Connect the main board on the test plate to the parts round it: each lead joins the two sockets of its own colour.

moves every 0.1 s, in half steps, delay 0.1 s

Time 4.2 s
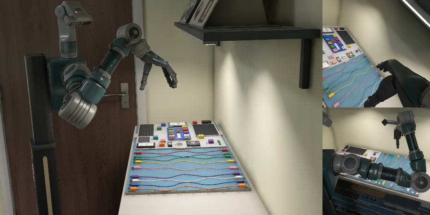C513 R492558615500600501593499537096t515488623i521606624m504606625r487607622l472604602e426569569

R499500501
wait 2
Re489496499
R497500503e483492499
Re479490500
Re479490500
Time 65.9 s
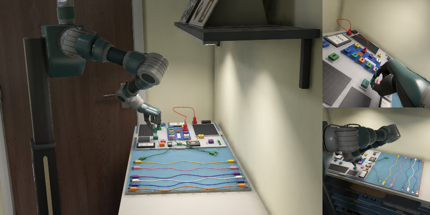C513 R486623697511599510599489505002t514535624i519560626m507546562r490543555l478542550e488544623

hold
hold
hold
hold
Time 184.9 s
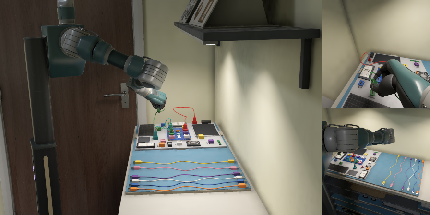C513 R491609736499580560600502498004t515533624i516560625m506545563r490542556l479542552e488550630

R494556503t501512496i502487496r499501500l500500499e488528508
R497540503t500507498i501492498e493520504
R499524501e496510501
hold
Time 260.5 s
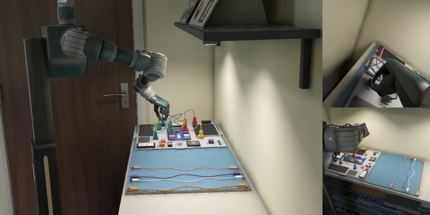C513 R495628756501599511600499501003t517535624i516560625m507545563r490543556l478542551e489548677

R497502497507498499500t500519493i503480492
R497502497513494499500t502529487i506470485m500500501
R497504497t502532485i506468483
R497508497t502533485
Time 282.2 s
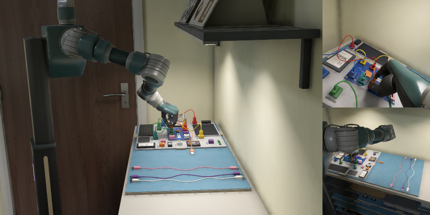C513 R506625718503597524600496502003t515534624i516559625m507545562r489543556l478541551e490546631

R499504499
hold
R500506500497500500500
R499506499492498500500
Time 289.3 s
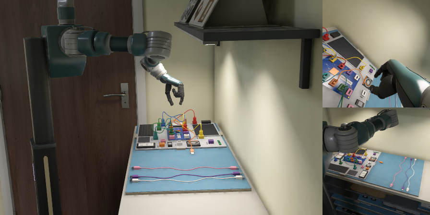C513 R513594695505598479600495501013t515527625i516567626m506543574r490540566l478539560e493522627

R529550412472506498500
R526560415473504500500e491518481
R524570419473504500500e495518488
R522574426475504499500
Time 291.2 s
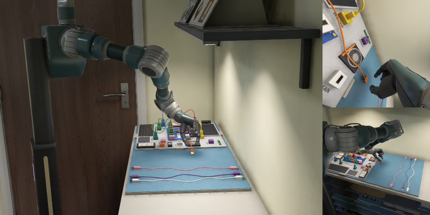C513 R526629654502583444600495497013t515527625i516567626m506543574r490540566l478539560e488537619

hold
R500510506503498503500
R499522511505498509500
R501530513505498509500
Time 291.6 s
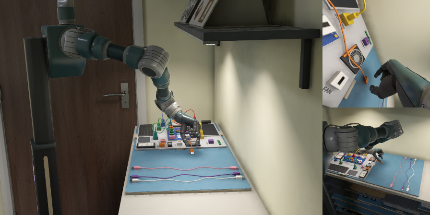C513 R526630655502583445600496497013t515527625i516567626m506543574r490540566l478539560e489537620

R498528510505498506500
R498522504
R499512501
hold
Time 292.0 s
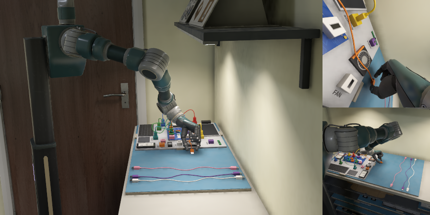C513 R527636657499585447600500498013t515527625i516567626m506543574r490540566l478539560e489540621

hold
R496500501t500504500i500495500
Rt500506500i500493500
Ri500492500
Rt500505500i501492500
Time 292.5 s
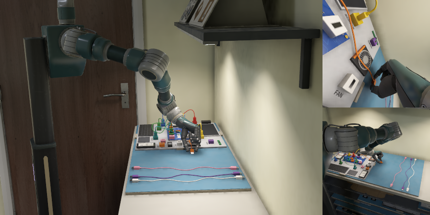C513 R526636657499585447600500498008t515530625i516563626m506543574r490540566l478539560e488540621

Rt500501499i500496499
Rt500506498i501493497m500500499r500500499l501500499
Rt501511497i502490496m500500497r500500497l501500497
Rt501514496i502488496
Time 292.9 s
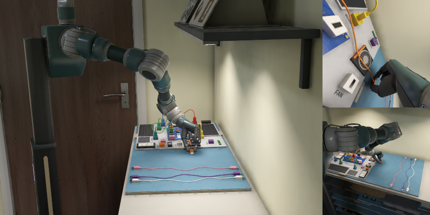C513 R526636657499585447600500498005t515531625i516559626m506543574r490540566l479539559e488540621

Rm500500497r500500497
Rm500500497r500500497l500500498
Rm500500497l500500498
Rm500500497r500500497l500501498
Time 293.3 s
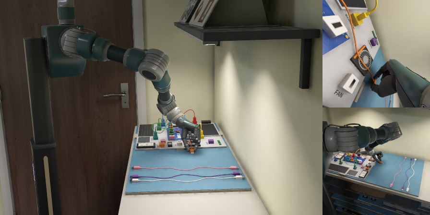C513 R526636657499585447600500498003t515533624i516559626m507544570r490540562l479540556e488540621

Rm500500497r500500497l501501498
hold
Rm500500497r500501498l500501498
R497496503t502514496i502486495m500500497r500501498l500500498
R490482504506500500500t502517494i503483493l500500498
R483466505511500501500i503482493m500501498r500501499l500501499
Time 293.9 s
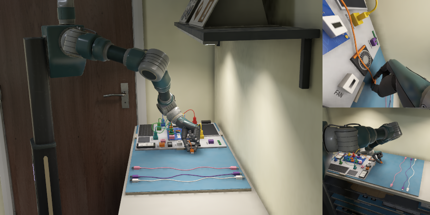C513 R526636657499585447600500498003t515533624i516559626m507544565r490540558l479541553e488540621

R473452506523500498500l500501499
R467448508534500499500r499501499
R463450509540500499500e466466429
R460458509538500501500
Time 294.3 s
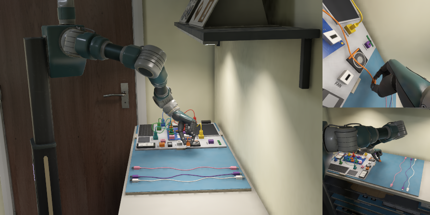C513 R522628659499592461600500499003t515533624i516558626m507545563r490541557l478542551e485535611

R460466512538500501500r500502499
R458472513540500499500
R455476513540500499500
R453480513540500499500
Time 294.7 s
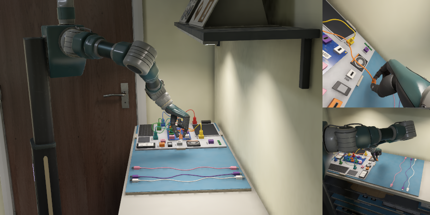C513 R514620662500599488600500499004t515533624i516558626m507545563r490543556l478542551e476531597

R450486513540500499500
R448492514540500499500
R448496517537500499500
R448500517533500500500
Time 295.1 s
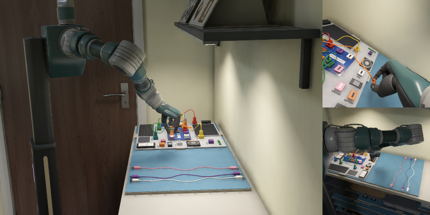C513 R504617666501599517600499498004t515533624i516558626m507545563r490543556l478542551e465530587

R452508516527500500500
R461516513521500500500
R472522511513498499500
R484522506
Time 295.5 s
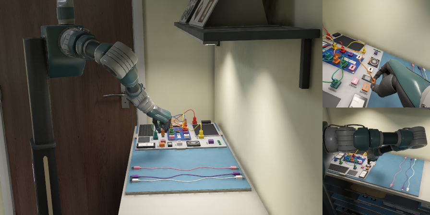C513 R495618670501593536600499498003t515533624i516558626m507545563r490543556l478542551e460531583

R493516504
hold
R497500500
hold
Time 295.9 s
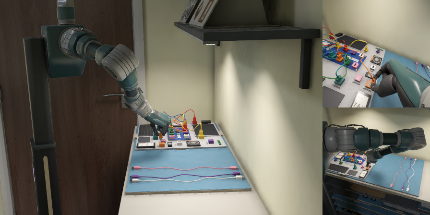C513 R493622671501592538600499499003t515533624i516558626m507545563r490543556l478542551e461533584

R499498501
R500500508
R501502516500502500500
R500506518501502499500e519504515
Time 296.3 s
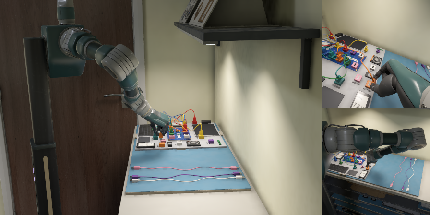C513 R494622671501592538600499499003t515533624i516558626m507545563r490543556l478542551e461533584

R500508518e519504515
R501512516e514508512
R499514511501502499500
R498512507
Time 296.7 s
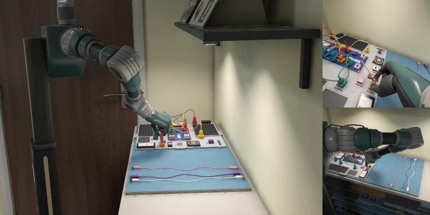C513 R494624674502592539600499498003t515533624i516558626m507545563r490543556l478542551e465535588

R497508503
R499506501
R499504501
R496502501
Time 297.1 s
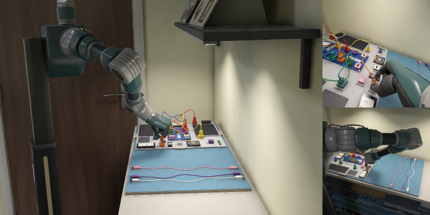C513 R495626675503592539600498497003t515533624i516558626m507545563r490543556l478542551e466536589

R496502501
R496502501
R499502501497500500500
R499500499489498499500
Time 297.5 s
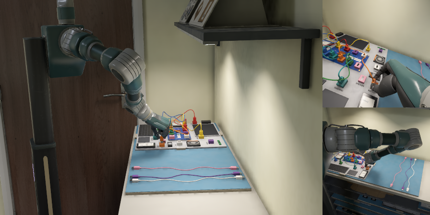C513 R494627675503592539600498497003t515533624i516558626m507545563r490543556l478542551e466537589

R499500499477496499500
R499500499472496498500
R497500497472496498500
R497500494472496498500
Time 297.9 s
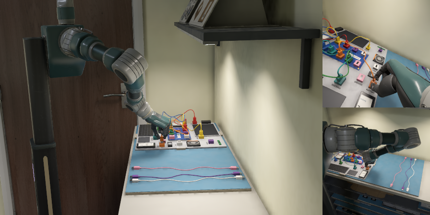C513 R494627674502596527600498499003t516533624i516558626m507545563r490543556l478542551e469537592

R497502494473496497500
R497500497483496499500
R497500500
hold
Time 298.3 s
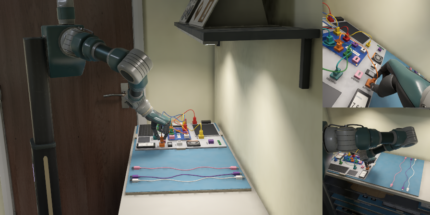C513 R494627673503599511600497503003t516533624i516558626m507545563r490543556l478542551e473538596

hold
hold
hold
hold
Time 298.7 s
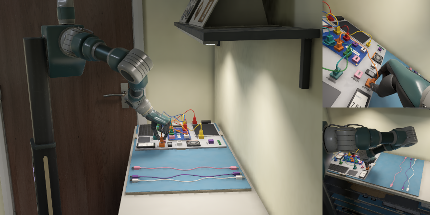C513 R494627673502599510600497503003t516533624i516558626m507545563r490543556l478542551e473538596

hold
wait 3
R499500501496500498500t501521492i504479491
R497500503492500497500t503531486i506470485r500500501
R497502503t503534484i506467482e511500512
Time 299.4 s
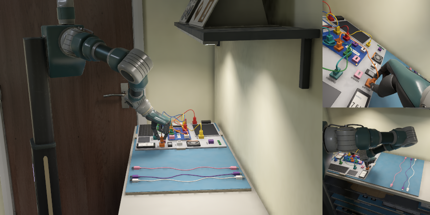C513 R494627673503600510600497503003t516533624i516558626m507545563r490543556l478542551e473538596

R497504500
R496510498500500497500i506467482
R496514498t504533484r500500499
R496516498499500499500
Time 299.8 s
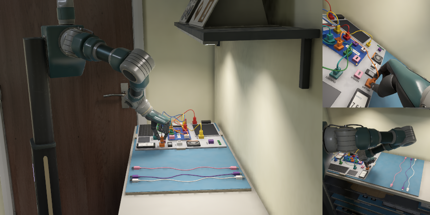C513 R494627673504600507600495503002t515534624i517558626m507545563r490543556l478542551e475538598

R496518498499500499500
R495518497499500493500
R493518495499500490500
R499518496498500504500
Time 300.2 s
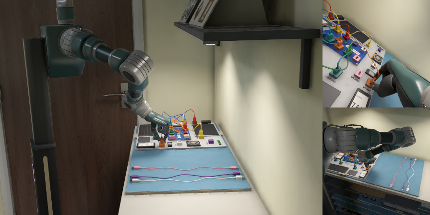C513 R494628673508599508600492503002t516535623i516559626m507545563r490543556l478542551e475540598

R504518499498500518500
R501514501498500507500
R493512501499502487500
R496514498499502496500
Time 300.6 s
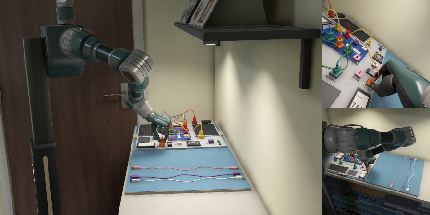C513 R494629673504600507600496504002t516535624i516559626m507545563r490543556l478542551e475539598

R503514497499500514500
R499514496498500507500
R493514495498500489500e503510506
R495514497498500491500
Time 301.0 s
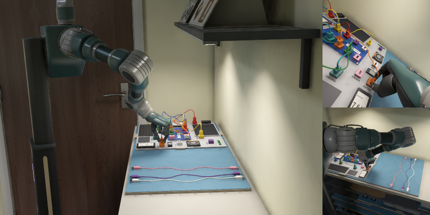C513 R494629673504600507600496503002t516534624i516558625m507545563r490543556l478542551e474540598

R497514497498500504500
R500514497
hold
hold
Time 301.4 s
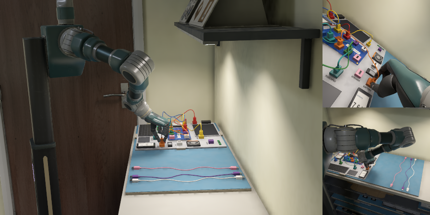C513 R494629673507600507600493504002t516534623i516558625m507545563r490543556l478542551e475540599

R499506499t502526489i505472487m500500499
R497496500t501518494i504480492
R497494500500500500500t500513496i502484494
R499492501t499510497i500487495
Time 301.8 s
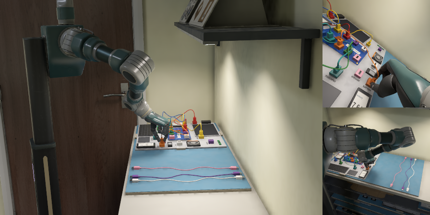C513 R494629673506600507600494503003t517534624i518559626m507545562r490543556l478542551e475540599

R497492503t499509498i498490497
Rt499507498i500492498m500500501
Rt500506498i501494498m500500502r500500501l500500501
Rt500505499i501494498m500499503r500499502l500499502
